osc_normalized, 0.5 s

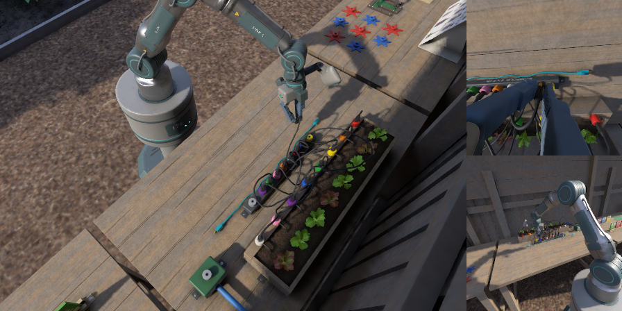R 609 253 129, 28 0 -96, 25 97 7, 14. Base. Camera 944 -373 987, -38 34 -86, 68 73 -1

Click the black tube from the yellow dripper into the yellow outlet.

[0.335, 0.176, -0.222, -0.128, -0.245, -0.273, 0.80, 0.000, 0.000, 0.000]
